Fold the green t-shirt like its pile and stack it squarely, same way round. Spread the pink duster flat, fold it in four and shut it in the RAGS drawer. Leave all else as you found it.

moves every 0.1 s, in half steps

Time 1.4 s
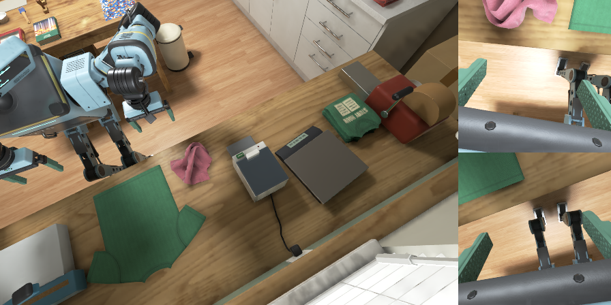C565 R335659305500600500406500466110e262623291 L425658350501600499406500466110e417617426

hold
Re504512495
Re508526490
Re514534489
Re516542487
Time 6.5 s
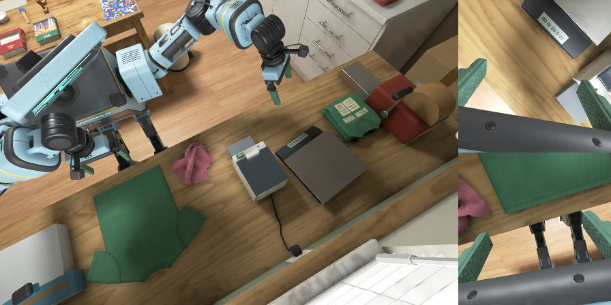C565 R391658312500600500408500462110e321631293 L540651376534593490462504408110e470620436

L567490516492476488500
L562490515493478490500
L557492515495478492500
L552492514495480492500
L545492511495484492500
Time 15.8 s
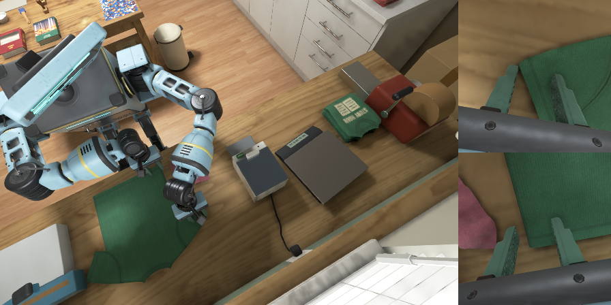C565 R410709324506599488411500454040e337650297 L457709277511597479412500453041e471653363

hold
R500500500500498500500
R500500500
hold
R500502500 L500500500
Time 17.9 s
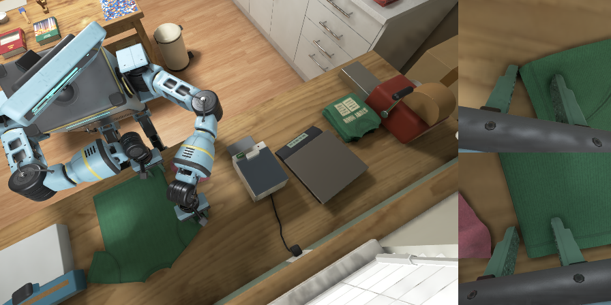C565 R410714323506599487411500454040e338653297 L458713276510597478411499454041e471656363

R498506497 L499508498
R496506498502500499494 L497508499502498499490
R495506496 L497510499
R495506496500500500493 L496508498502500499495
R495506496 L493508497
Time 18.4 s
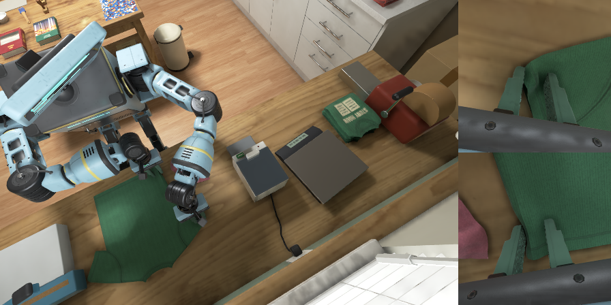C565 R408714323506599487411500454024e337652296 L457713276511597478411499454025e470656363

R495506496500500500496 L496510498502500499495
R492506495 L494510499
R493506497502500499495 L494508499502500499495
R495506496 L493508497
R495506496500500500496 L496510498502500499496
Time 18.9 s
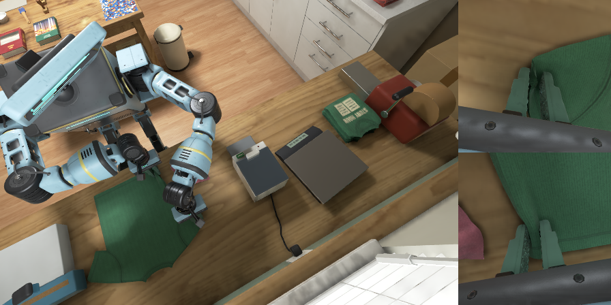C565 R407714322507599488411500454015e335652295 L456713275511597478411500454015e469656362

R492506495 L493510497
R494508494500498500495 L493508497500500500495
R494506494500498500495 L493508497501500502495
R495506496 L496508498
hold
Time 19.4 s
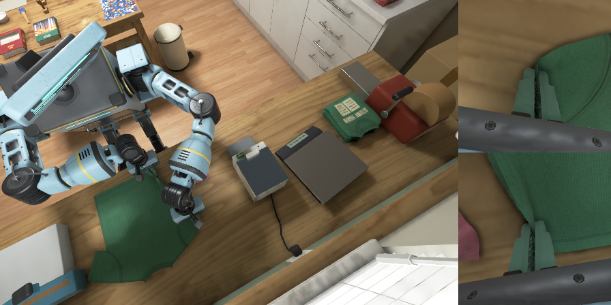C565 R406714322507599487411500453004e334652294 L455713275511597478411500454004e469656361

hold
hold
L500510500
R499508498
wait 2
R496502498 L496498498
R496496498501500502500 L493486497
R496492498 L490474495
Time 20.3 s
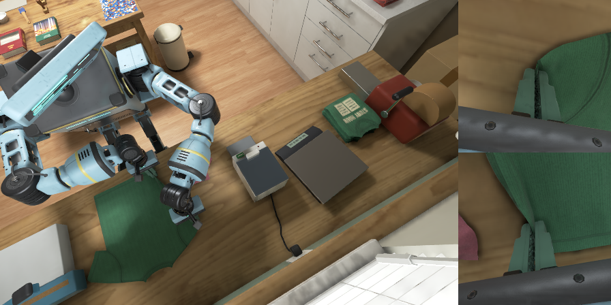C565 R405714321507599488411500454004e333652294 L454712274511597479411500454004e468655360

R497488499501500502500 L490466495
R497488499 L487464494
R496488498 L482464490
R492490495 L478464488
R491490494 L477462486
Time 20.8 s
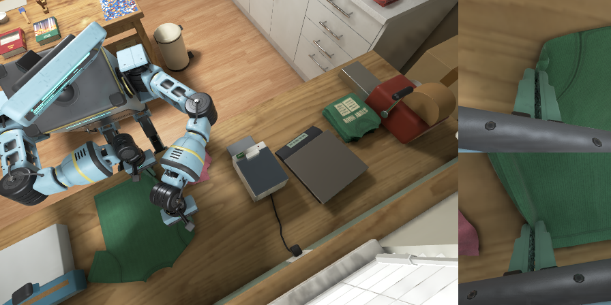C565 R404711321506599488411500454004e332651294 L450702272511597479411500454004e466651358

R492490495 L474464486
R491492497 L471468485
R490494495e495500496 L470472483e477478479
R490492495e492496495 L468476483
R490492495 L468480483
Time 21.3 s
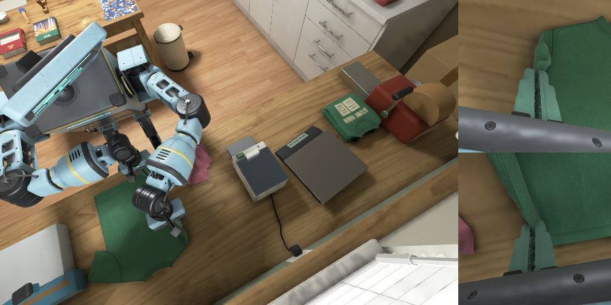C565 R402708319506599488411500454004e330650292 L442694268511597479411500454004e460646352

R490494495 L468480483
R490496495 L466482481
R491496494 L464486481
R491496494 L465488482
R490496495 L468490483499500498500
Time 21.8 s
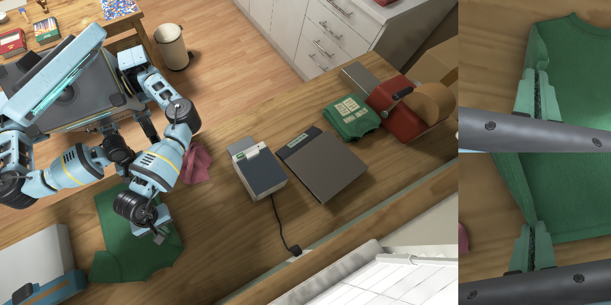C565 R399707318506599488411500454004e327649291 L432689263511597479411500454004e453644346

R490498495 L471492485
R492498495 L474496486
L485498491
hold
hold
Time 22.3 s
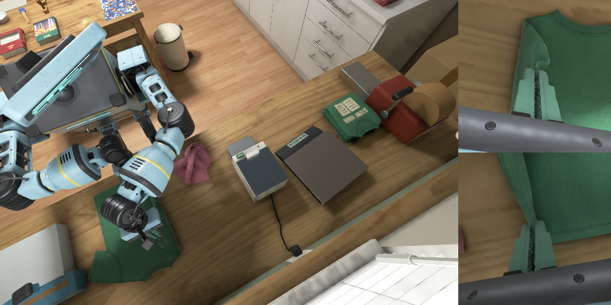C565 R397706317506599488411500454004e325648290 L427688260512597479411500454004e448644343

hold
hold
hold
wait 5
Le498512497
Le500522493
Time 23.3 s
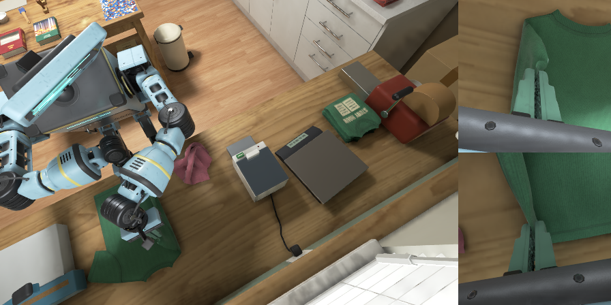C565 R397706317506599488411500454004e325648290 L427688260512597479411500454004e448644343

R497500499499500498500 L494500499
R496500498501500494500 L484500494502500499500
R493500497502502489500 L475502487502500496500
R492500495505502485500 L471504485502500496500
R492500495505500485500 L471506485502500496500
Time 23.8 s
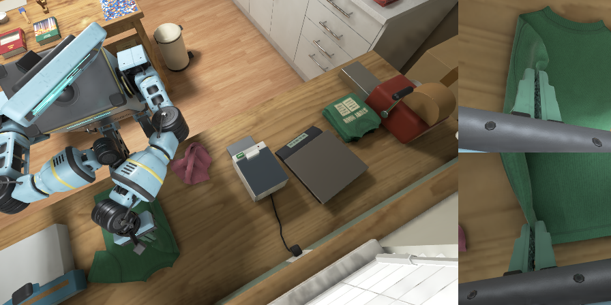C565 R396706316515598490411509454004e321649287 L422689257514597480411503454004e444645340

R493502497505500485500 L471508485503500493500
R492502498506500484500 L470510483503500493500
R491500497505500482500 L468512483503500493500
R491500497505500482500 L470512483
R492502495505500482500 L471514485502500496500e462528482
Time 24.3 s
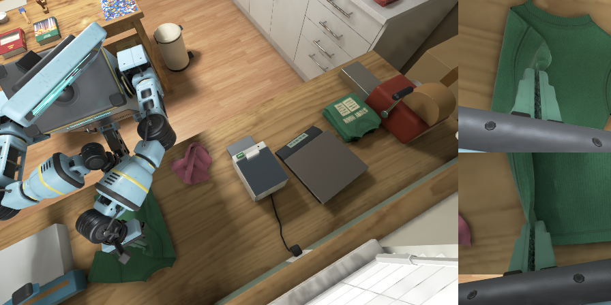C565 R394707315530595495414525455004e311653283 L414692253518597483412509454004e433646334

R492502495507500481500 L474516486503500493500
R492502495507502481500 L475522487503500493500
R492504495507502481500 L475522487503500493500
R493506497505502482500 L476528489503500493500
R493506497506502484500 L479530490501500494500
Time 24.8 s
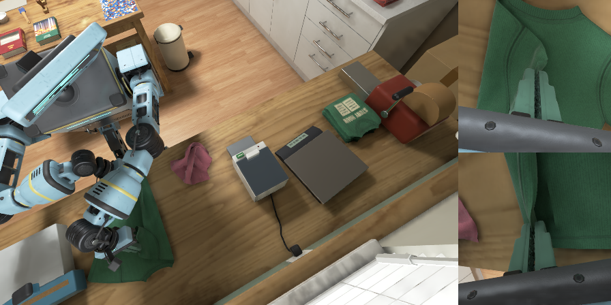C565 R392708314546589499419542458004e299660280 L407698250524596486413515454004e421652330

R496506498506500484500 L482532490501500494500
R496508498506500484500e465518497 L485534491502500496500
R493508497505500485500 L485532491502500496500
R495506496505502485500 L486532493502500496500
R497506499504502488500 L488530496502500496500
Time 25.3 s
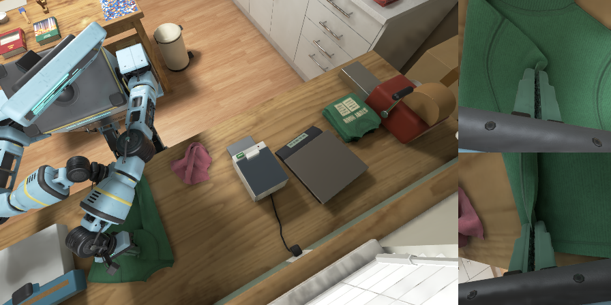C565 R390710313558581503426555462004e290665279 L403707247528595488413519454004e411657328

R497504499503500491500 L493522497502500496500
hold
L499502498
hold
hold
hold
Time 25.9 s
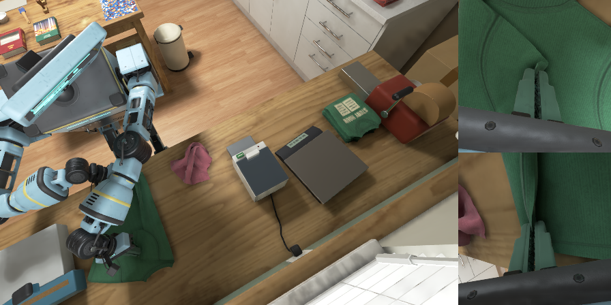C565 R390710313561580504427557462004e287668279 L402710247529595489413521454004e408658327

R500498500500500500510 L500498500498500501510
R500496500500500500523 L500496500498502501523
R499494498 L499492498496502505500
R493490497500500500512 L494490499494500509512
R487482494 L494480499493500514500
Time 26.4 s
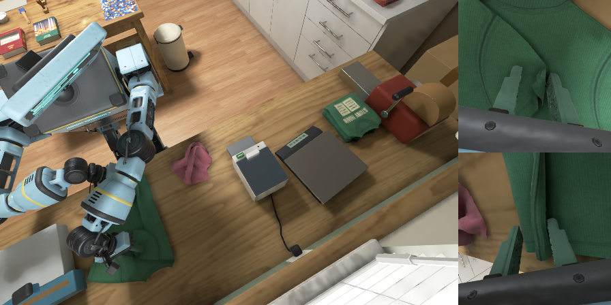C565 R389709313561579504427557462031e287667279 L402708247525596485413516454032e413658328

R483474492501500502503 L493470497494500516503
R486470493499500506500 L496466498494500513500
R490468495498500511500 L498468501495500510500
R494470499495498518500 L506468506495500508500
R497472502494498520505 L513470509496500505505
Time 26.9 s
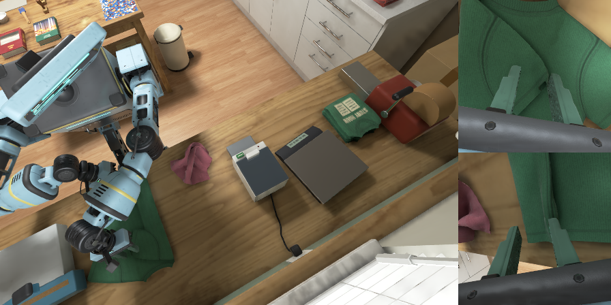C565 R386701312554584503423551460034e287659279 L401699247515597480411504454035e421654329

R498472504494498523500 L515472512498500504500e533480510
R498474504494498523500 L516474514499500503500
R499476506494498523500 L517476515499500503500
R500480504492498524503 L517480515500500504500
R502484503491498523500 L519484514
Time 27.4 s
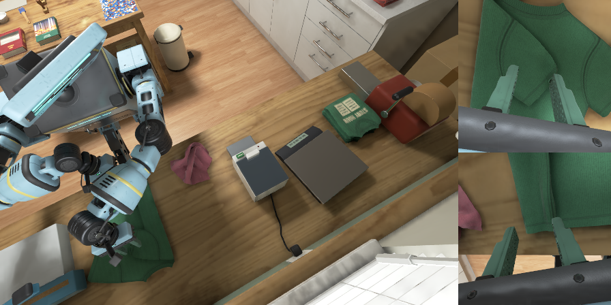C565 R386694313534594498415530456042e298648281 L405692251511597479411500454040e430650332

R502488503492498522500e540464514 L519486514501500502503
R500490504492500522500e539464516 L517490515
R503490505491500520500 L518490517503500501503
R506492506493500519500 L520492516504500502500
R506496506493500519503 L518496512
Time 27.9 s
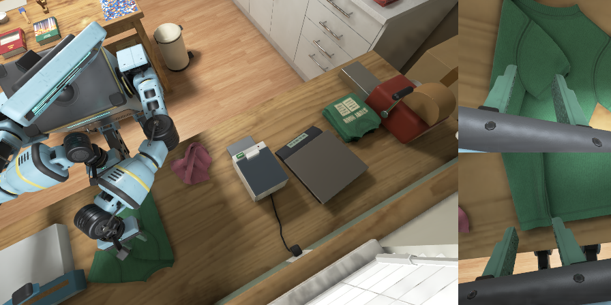C565 R386691314515598492412510454042e309640285 L411689255510598480411500454044e436649335

R505496504493500514500 L516498511
R503496505494500513500 L514498510
R501498502 L507498507503500501500
hold
L500500500500500500500
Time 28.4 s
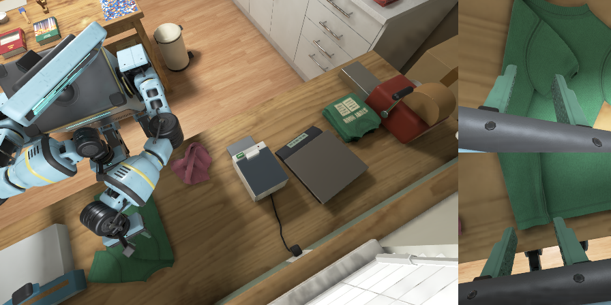C565 R387690315506599488411500454045e315637288 L413689257509598482411500454044e439649337

L500500500
hold
hold
hold
R511508498500500500496 L512510497499500498497
